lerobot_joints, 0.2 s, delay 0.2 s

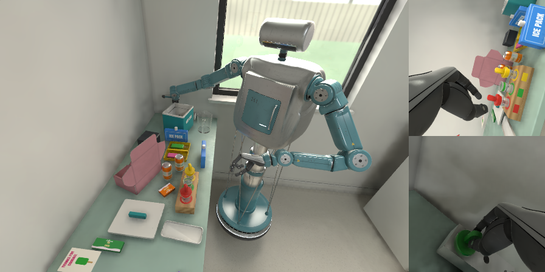R joints -2 57 12 43 22 -73 103, 150 -788 95, 2 -3 -100, -72 -69 0, 0, tips 12 36 124, 17 55 125, 7 44 70. L joints 1 46 -39 123 6 -17 -4, 399 117 208, 68 -17 -71, -29 83 -48, 6, tips 15 -32 124, 16 -62 125, 6 -44 74. Torso joints 455. Base. Camera 928 489 837, -54 -62 -57, -77 64 4
{"right_j1.pos": -1.8, "right_j2.pos": 56.7, "right_j3.pos": 11.7, "right_j4.pos": 43.5, "right_j5.pos": 22.5, "right_j6.pos": -73.3, "right_j7.pos": 102.9, "right_grip.pos": 0, "right_thumb_x.pos": 11.8, "right_thumb_y.pos": 35.9, "right_thumb_z.pos": 123.7, "right_index_x.pos": 17.3, "right_index_y.pos": 55.5, "right_index_z.pos": 125.3, "right_middle_x.pos": 6.6, "right_middle_y.pos": 43.7, "right_middle_z.pos": 69.9, "left_j1.pos": 1.3, "left_j2.pos": 46.3, "left_j3.pos": -39.2, "left_j4.pos": 123.0, "left_j5.pos": 6.2, "left_j6.pos": -17.2, "left_j7.pos": -4.0, "left_grip.pos": 7, "left_thumb_x.pos": 15.3, "left_thumb_y.pos": -31.5, "left_thumb_z.pos": 124.5, "left_index_x.pos": 15.7, "left_index_y.pos": -62.0, "left_index_z.pos": 125.4, "left_middle_x.pos": 6.4, "left_middle_y.pos": -43.6, "left_middle_z.pos": 74.0, "t1.pos": 455.0, "forward.pos": 0.0, "left.pos": 0.0, "turn_left.pos": 0.0}

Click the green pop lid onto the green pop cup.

{"right_j1.pos": -2.4, "right_j2.pos": 56.9, "right_j3.pos": 12.1, "right_j4.pos": 44.2, "right_j5.pos": 22.7, "right_j6.pos": -73.7, "right_j7.pos": 103.0, "right_grip.pos": 0, "right_thumb_x.pos": 19.4, "right_thumb_y.pos": 63.0, "right_thumb_z.pos": 111.7, "right_index_x.pos": 21.2, "right_index_y.pos": 28.5, "right_index_z.pos": 111.5, "right_middle_x.pos": 6.6, "right_middle_y.pos": 43.7, "right_middle_z.pos": 65.0, "left_j1.pos": 1.3, "left_j2.pos": 46.3, "left_j3.pos": -39.2, "left_j4.pos": 123.0, "left_j5.pos": 6.2, "left_j6.pos": -17.2, "left_j7.pos": -4.0, "left_grip.pos": 7, "left_thumb_x.pos": 15.4, "left_thumb_y.pos": -31.2, "left_thumb_z.pos": 124.5, "left_index_x.pos": 15.7, "left_index_y.pos": -62.2, "left_index_z.pos": 125.5, "left_middle_x.pos": 6.3, "left_middle_y.pos": -43.0, "left_middle_z.pos": 73.7, "t1.pos": 455.0, "forward.pos": -0.1, "left.pos": -0.1, "turn_left.pos": 0.0}
